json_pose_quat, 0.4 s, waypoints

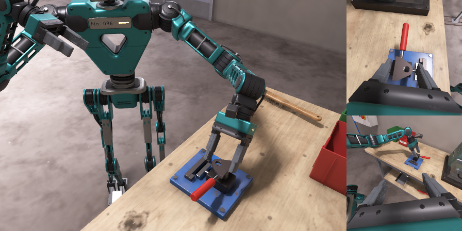R 373 -60 312, 29 80 -52, 95 -16 27, 94. L 639 319 98, 51 -39 -77, -71 -70 -11, 66. Camera 1088 165 623, -78 5 -63, 7 100 -1
{"right": {"position": [0.373, -0.060, 0.312], "rotation": [0.212, -0.623, -0.612, -0.439], "gripper": 0.094}, "left": {"position": [0.639, 0.319, 0.098], "rotation": [0.081, 0.860, -0.381, 0.330], "gripper": 0.066}}

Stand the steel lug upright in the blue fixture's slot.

{"right": {"position": [0.373, -0.060, 0.311]}, "left": {"position": [0.617, 0.326, 0.103], "rotation": [-0.099, 0.794, -0.458, 0.387]}}
